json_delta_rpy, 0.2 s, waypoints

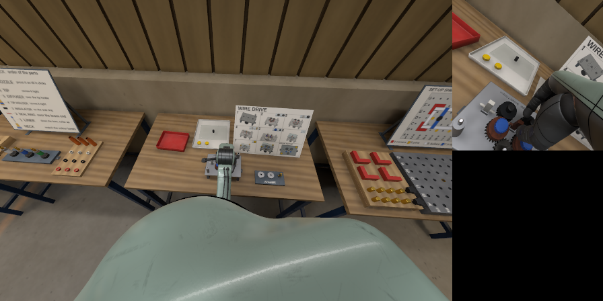R 498 -216 132, 0 1 -100, 86 -51 -1, 7, tips 19 37 148, 21 75 150, 8 52 90, -13 48 80. Base. Head -26 56. Camera 94 -31 888, 50 -25 -83, -44 -90 0

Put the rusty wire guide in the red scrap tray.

{"arm": {"position": {"x": 0.2, "y": 0.9, "z": -14.2}, "rotation": {"roll": -0.4, "pitch": 0.0, "yaw": 0.0}, "grip": 0.07, "thumb": {"thumb_x": -0.2, "thumb_y": 0.0, "thumb_z": 0.0}, "index": {"index_x": -0.1, "index_y": 0.5, "index_z": 0.1}, "middle": {"middle_x": -0.3, "middle_y": -0.1, "middle_z": 0.1}, "ring": {"ring_x": 0.0, "ring_y": 0.1, "ring_z": 0.4}}, "head": {"pan": 0.2, "tilt": 0.0}}
